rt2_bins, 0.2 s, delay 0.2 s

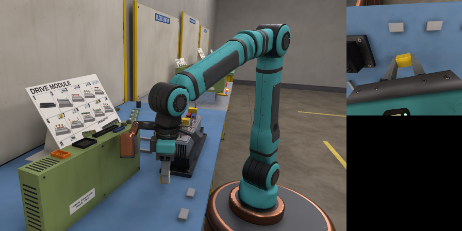R 421 494 61, 0 0 -100, -12 99 0, 35. Camera 297 1130 433, 16 -95 -28, -98 -18 4

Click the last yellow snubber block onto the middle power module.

0 127 110 158 128 128 157 195
